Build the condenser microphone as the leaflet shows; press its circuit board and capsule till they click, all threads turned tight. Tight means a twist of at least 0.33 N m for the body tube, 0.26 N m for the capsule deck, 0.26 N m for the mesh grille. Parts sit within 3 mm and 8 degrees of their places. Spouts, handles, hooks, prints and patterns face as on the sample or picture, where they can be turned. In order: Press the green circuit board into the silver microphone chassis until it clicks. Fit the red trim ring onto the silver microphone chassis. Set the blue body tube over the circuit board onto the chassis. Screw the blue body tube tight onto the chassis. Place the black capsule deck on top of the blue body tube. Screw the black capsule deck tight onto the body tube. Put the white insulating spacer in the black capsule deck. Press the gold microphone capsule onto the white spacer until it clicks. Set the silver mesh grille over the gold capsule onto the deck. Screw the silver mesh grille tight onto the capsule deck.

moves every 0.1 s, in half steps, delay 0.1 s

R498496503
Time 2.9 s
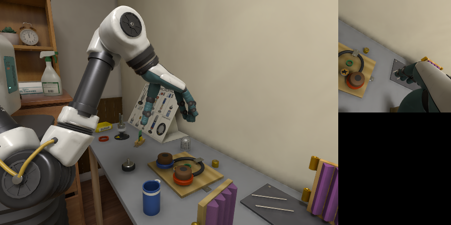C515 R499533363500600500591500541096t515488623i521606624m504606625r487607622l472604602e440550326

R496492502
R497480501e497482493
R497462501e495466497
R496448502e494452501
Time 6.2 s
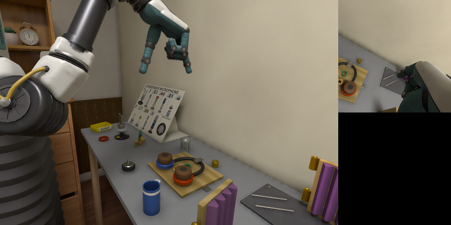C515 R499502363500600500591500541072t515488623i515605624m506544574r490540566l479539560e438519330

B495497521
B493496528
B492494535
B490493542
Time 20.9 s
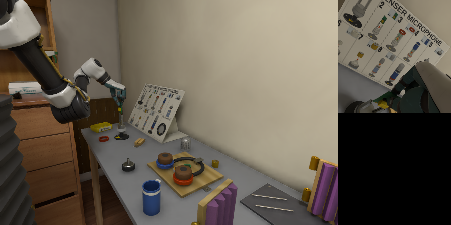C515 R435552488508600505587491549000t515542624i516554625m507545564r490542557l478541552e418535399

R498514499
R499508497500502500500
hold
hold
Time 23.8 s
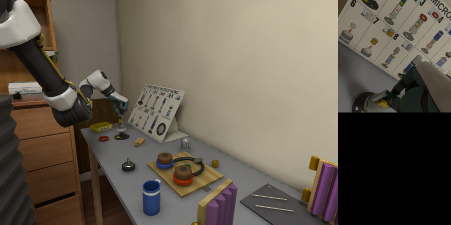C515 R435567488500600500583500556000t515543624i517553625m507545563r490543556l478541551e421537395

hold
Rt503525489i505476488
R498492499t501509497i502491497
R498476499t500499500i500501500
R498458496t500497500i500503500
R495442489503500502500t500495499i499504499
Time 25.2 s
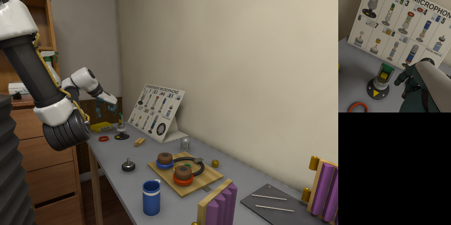C515 R424561470484596523580499560041t515508624i515585625m507544573r490541563l478540557e430544370

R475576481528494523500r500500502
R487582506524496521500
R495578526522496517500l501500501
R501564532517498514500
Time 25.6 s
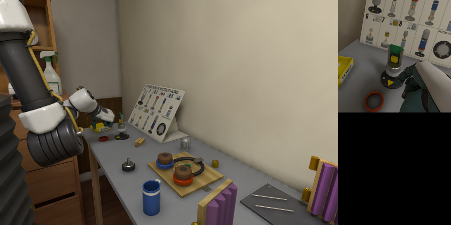C515 R418577466466585541578500563041t515508624i515585625m507544574r490541565l478540558e433545353

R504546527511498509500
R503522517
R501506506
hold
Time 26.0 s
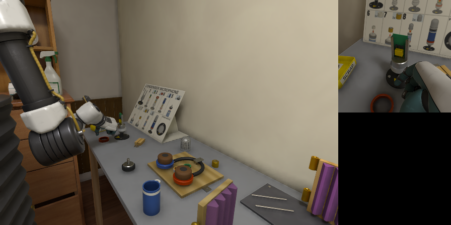C515 R419585471461580546577501564041t515508624i515585625m507544574r490541566l479540559e433545353

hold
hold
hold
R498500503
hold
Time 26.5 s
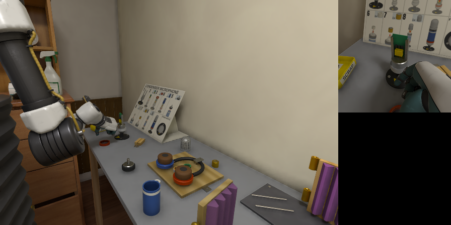C515 R419585471461580546577500564041t515508624i515585625m507544574r490541566l479540559e433545353

hold
hold
R504494483
R512492467
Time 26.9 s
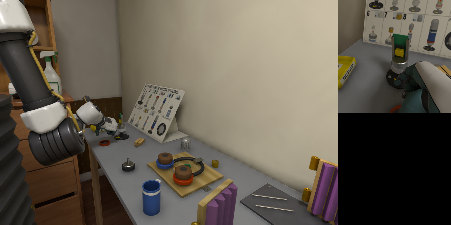C515 R419585471461580546577500564041t515508624i515585625m507544574r490541566l479540559e433545354

R519492450
R522494445
R518500452
R512504467
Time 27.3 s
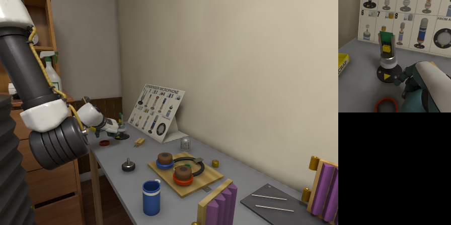C515 R423584461461580546577500564041t515508624i515585625m507544574r490541566l479540559e439542346

R504504483
hold
R497498501
hold
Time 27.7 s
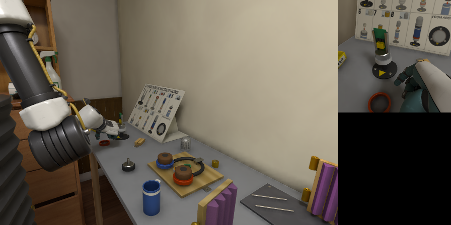C515 R424585458461580546577500564041t515508624i515585625m507544574r490541566l479540559e442541342

hold
R492514512
R484530521
R478540526
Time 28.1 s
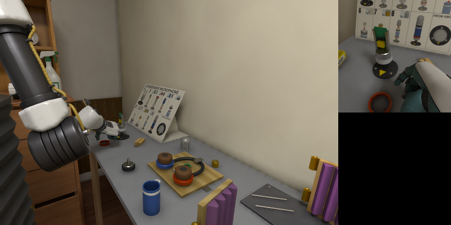C515 R424587459461580546577500564041t515508624i515585625m507544574r490541566l479540559e442541342

R478540526
R483534522
R487524516
R493510507
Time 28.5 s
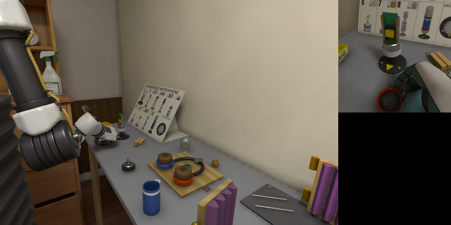C515 R420595464461580546577500564041t515508624i515585625m507544574r490541566l479540559e433545347

hold
hold
Rt500506500i500494500
hold
Ri500494500
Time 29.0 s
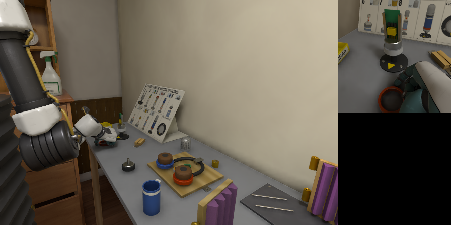C515 R420596465461580546577500564041t515508624i515585625m507544574r490541566l479540559e432545348

Rt500504500i500495500
Ri500495500
Rt500499500i500499500
Rt500503500i501497500
Rt500508499i501492499m500500497r500500498l500500498
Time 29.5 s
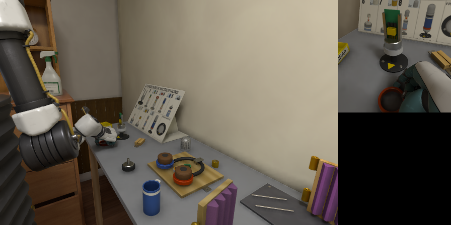C515 R420596465461580546577500564032t515514624i515578625m507544574r490541566l479540559e432545348

R498496499t500512499i501489499r500500497
R498478499m500500497l501500497
R499454502501504498500t501512499i501488499m500500497r500500497
R502430508501520498500t501512499m500500497r500500497l501501498
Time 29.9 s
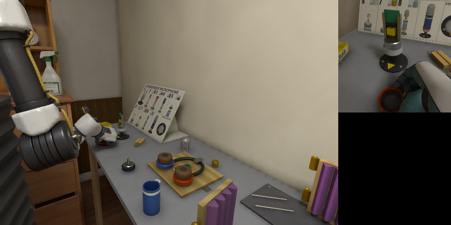C515 R420595464461580546577500564030t515515624i515577625m507544571r490541563l479540557e432545348

R504420515500538500500i501488498m500500497l500500498
R506418521500554500500m500500497r500500497l500500498
R507426522500560500500
R507434522500562500500m500500497r500501497l500501498
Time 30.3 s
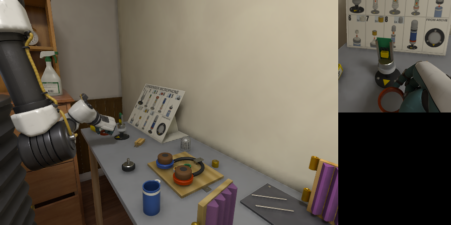C515 R422580467473580554590500545030t515515624i515576625m507544567r490540560l479540554e428547351

R509436523500562500500
R509440523500564500500
R509438526498564499500m500501498r500501498l500501499
R512438529498564499500
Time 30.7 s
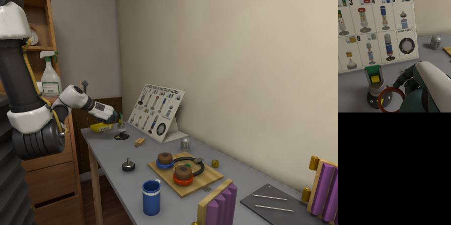C515 R425568472497580560600501503030t515515624i515576625m507544564r490541558l479541552e414548365

R514436533501560498500
R515444534501552498500
R515458532500540500500
R514484522500528500500
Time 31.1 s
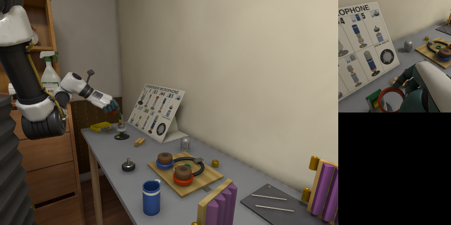C515 R429557478522580556593500463031t515515624i515576625m507545563r490542556l478542551e406543385

R509508511500518500500
R503514502500510500500
hold
R497498498500500500500
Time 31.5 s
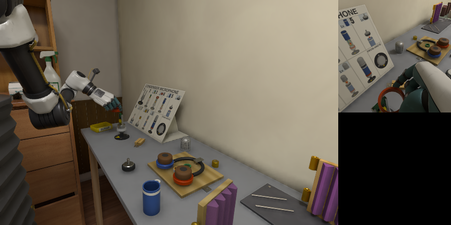C515 R431556481530580552587500450031t515515624i515576625m507545563r490542556l478542551e404539393

hold
R498496499
hold
hold
R499494497
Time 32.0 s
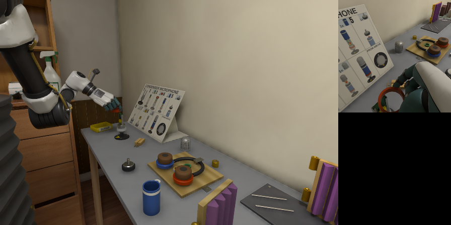C515 R431557481530580552586500450031t515515624i515576625m507545563r490542556l478542551e404539393

hold
hold
hold
R508502510
R517510526
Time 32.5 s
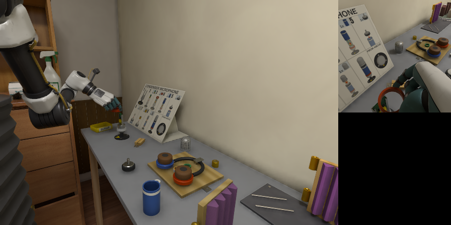C515 R431557481530580552586500450031t515515624i515576625m507545563r490542556l478542551e404539393

R520514531
R517516526
R508516513
R501518503t502513498r499501499l500500499
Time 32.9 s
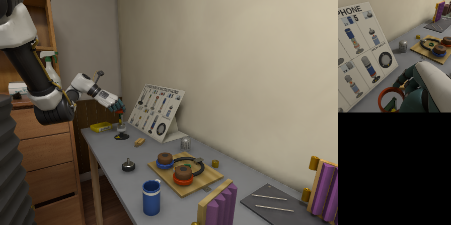C515 R435560487530580552586500449031t515515624i515576625m507545563r490542556l478542551e406537397

R498524496
R498532496
R498542496
R498548499
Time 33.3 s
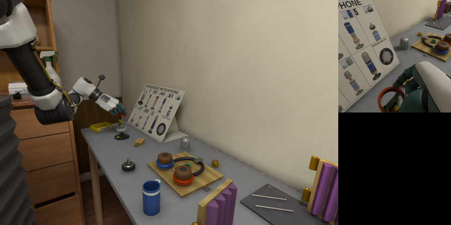C515 R435565488530580552586500450030t516515624i515577625m507545563r490543555l478542551e406537397

R499550497
R499546497
R499538497
R498528499
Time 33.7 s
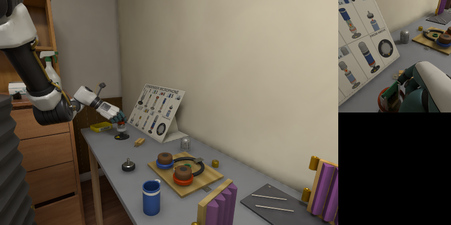C515 R435576488530580552586500449030t516515624i515577625m507545563r490543555l478542551e405537396

R499520497
R499514497
R499506497t500512499
hold
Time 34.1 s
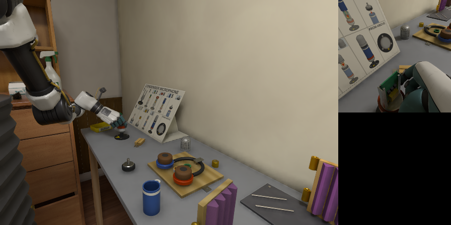C515 R435581488530580552586500450031t516515624i515576625m507545563r490543555l478542551e405537397

hold
Rt500509499i501491499
R498492499t500503500i500497500
R499476497t500499500i500501500
R499456497t500497500i500503500
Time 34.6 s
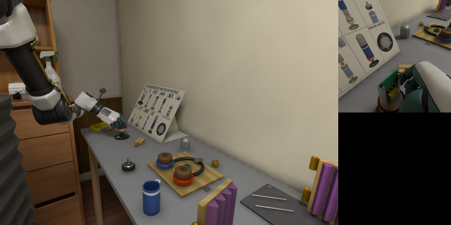C515 R435582488530580552586500450031t516515625i515577625m507545563r490543555l478542551e405537397

R499440497t500495500i500505500
R499428497t500491500i500510500m500499505r500499504l501499504
R498422499t499494500i500508500m500498507l500499503
R498424499t499497500i500504500m500499509r500498507l501498506
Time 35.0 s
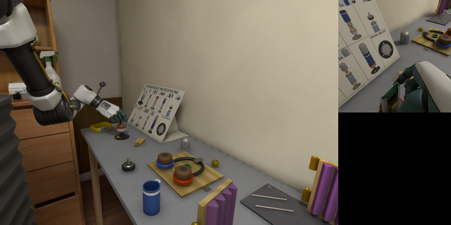C515 R435573488530580552586500450037t516511625i515581625m507545563r490543555l478542551e406537396

R498436499r500499503l500499502
R499450497m500501504l500500502
R498472496r500500502l500500502
Rr500501503
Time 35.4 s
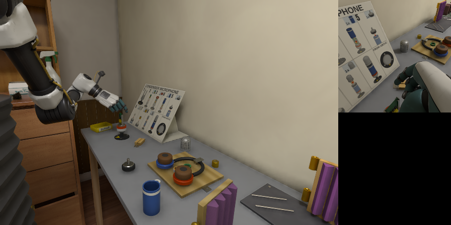C515 R435559488530580552586500450044t515506625i515587625m507543573r490541562l478540556e406536398

R498496499r500500502
Rr500500502l501500502
hold
Ri500501500m499500501
Rt500496500i502506500m499500512
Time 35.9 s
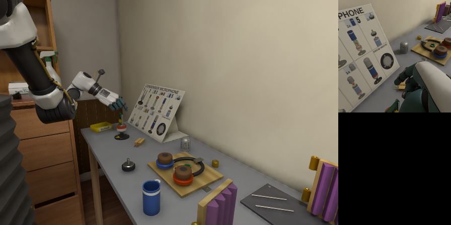C515 R435558488530580552586500450044t515506625i515587625m507544574r490541565l478540559e406536398

Rt500489500i505512500m498509532
R498496496t500484499i506513500m499537547
Rt500486498i506512498m501560537r500499501
Ri504507498m502546518
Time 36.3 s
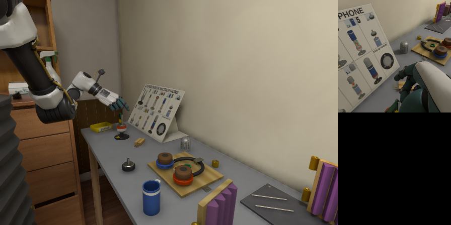C515 R435558488530580552586500450065t515496625i519599626m505553607r490541565l479540559e406536398

Ri503504499m502528502
Rm500511500
hold
Rm500503500
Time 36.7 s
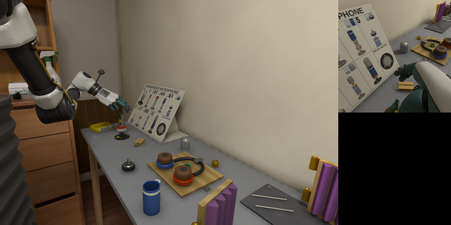C515 R435558488530580552586500450096t515488623i524606624m506604625r490540566l479540559e406536398

B500500495
B500500485
B500500471
B499500458
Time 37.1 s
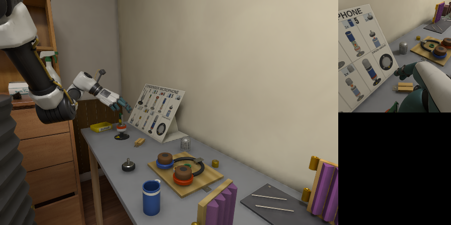C515 R438558487531580551585500448096t515488623i524606624m506606625r490540566l479540559e407536397

B499500447
B499500438
B499500430
B499500425
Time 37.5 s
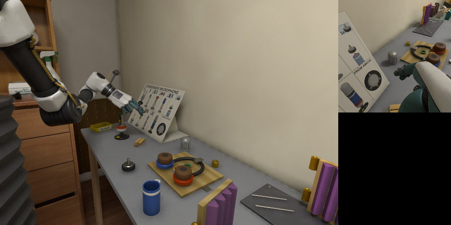C515 R459558474538580546577500436096t515488623i524606624m506606625r490540566l479540559e416536390

B499500422
B498500421
B498500423
B499500426
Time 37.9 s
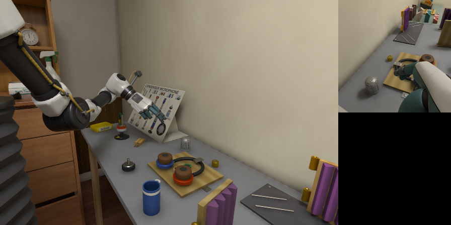C515 R484558453547580538563500422096t515488623i524606624m506606625r490540566l479540559e427536377

B499500432
B499500441
B499501452
B500501463
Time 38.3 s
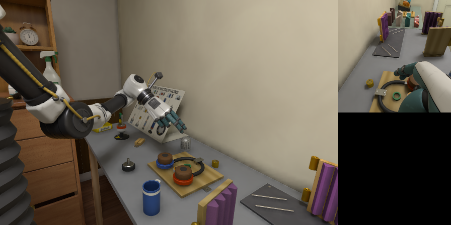C515 R506558425553580528546500411096t515488623i524606624m506606625r490540566l479540559e434536364

B500500476
B500500489
hold
hold
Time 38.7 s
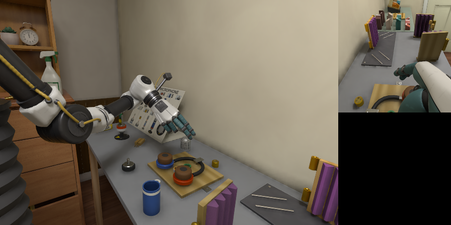C515 R514558411556580522537500407096t515488623i524606624m506606625r490540566l479540559e436536358

hold
hold
hold
hold
R488498478498494503500t500510501i500492501m500494500
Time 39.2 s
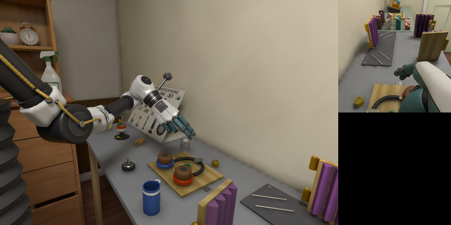C515 R514558411556580522537500407096t515488623i524606624m506606625r490540566l479540559e436536359

R480502455497488508500t500517501i500485501m500488500
R470506430493476514500t500516501i500486501m500488500
R464508413488464521500t500513500i500488500m500488500
R460508408482456527500t500507500i500495500m500488500
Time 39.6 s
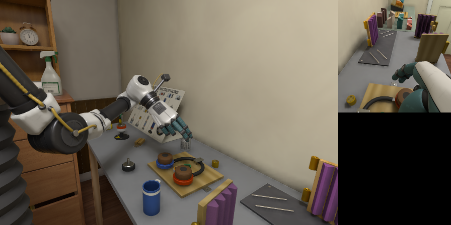C515 R511559406551582524542500409081t515500624i524594625m506598625r490540566l479540559e435540349

R461508411479452527500i500496500m500495500
R463510418475450527500i500497500m500495500
R466512422472450524500t500505500i500498500m500499500r500500499
R464512421471450522500t500501500i500498500m500497500r500501500
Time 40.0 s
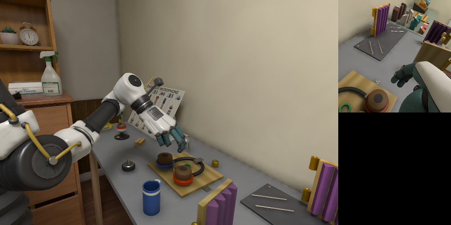C515 R502562386524594525571500430062t515509624i524585626m506586625r490540566l479540559e438544324

R462514420471450519500t500499500m500499500
R461518418470454516500t500498500m500499500
R461522421472460513500
R467524435480472508500l500499500
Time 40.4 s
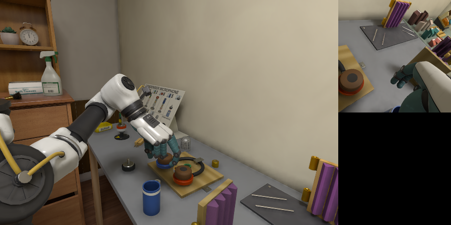C515 R495565371507599512589499455059t515511624i524584626m506584625r490541566l479540559e445538300

R476522457489482505500
R486512481
R495504497497498501500r500499500
hold
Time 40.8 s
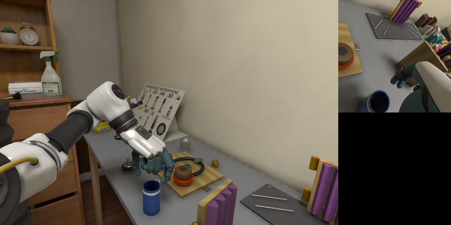C515 R489570358500600501596500473059t515510624i524584626m506584625r490541566l478539560e446531286

hold
R499496502
hold
hold
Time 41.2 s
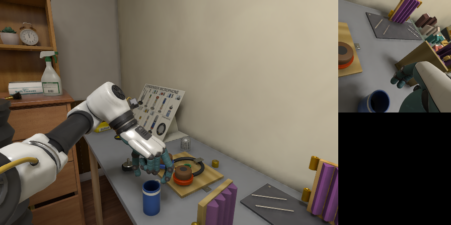C515 R489570358500600500596500473059t515510624i524584626m506584625r490540566l478539559e446531286

R497516508
R498534513
R498546511
R499546509
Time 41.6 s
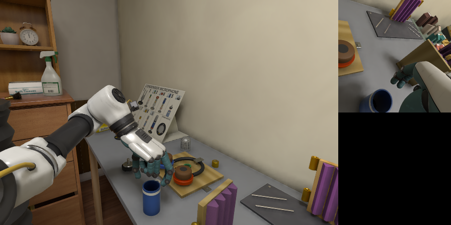C515 R489574358500600500596500473059t515510624i524584626m506584625r490540566l478539559e442534288

R499538504
R498526503
R499514502
hold
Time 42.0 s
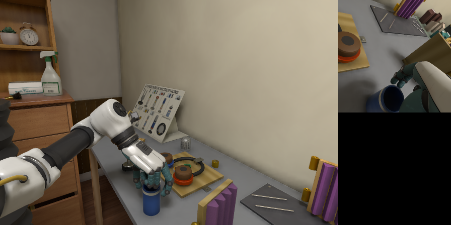C515 R489582359500600500596500473059t515510624i524584626m506584625r490540566l478539559e437538290

hold
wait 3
R498498503
hold
hold
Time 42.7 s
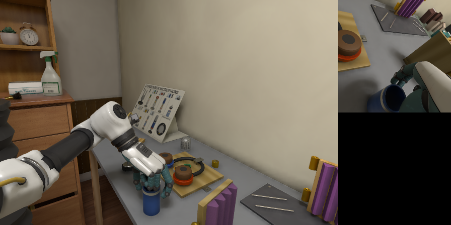C515 R489583359500600500596500473059t515510624i524584626m506584625r490540566l478539559e436538290

hold
Rt500505500i500495500m500495500
hold
Rt500505500i500495500m500495500
Rt500504500i500495500m500495500
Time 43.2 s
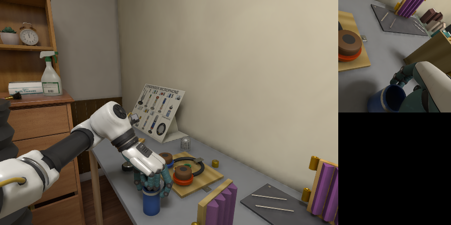C515 R489583359500600500596500473051t515514624i524579626m506580625r490540566l478539559e436538290

Rt500504500i500495500m500495500
Rt500504500i500494500m500495500
Rt500499500i500499500m500499500
Rt500506499i499497499m500498499r500500499
Rt501513498i499495498m500495498r500500497l501501498
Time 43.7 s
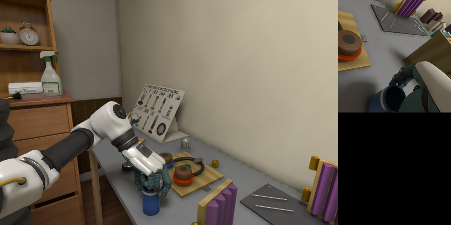C515 R489583359500600500596500473046t515515624i524575626m506576626r490540566l478539559e436538290

Rt501517497i499492498m500493498l501501497
R499488502r500500497
R498468503t501516497i499491499m500493498r500500497l501500498
R502452511500496500500t501516498r500500497l501500498
